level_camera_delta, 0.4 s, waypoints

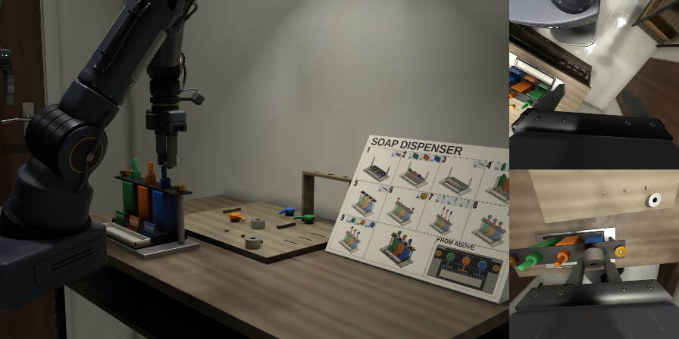R -207 207 1396, 1 100 1, 63 0 -77, 34. L -641 68 1444, 0 100 0, -93 0 37, 110. Base. Camera 1192, 0 16 99, 100 0 0

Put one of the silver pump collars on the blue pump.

R499495499499500501496 L500500500500500500500 B500500500
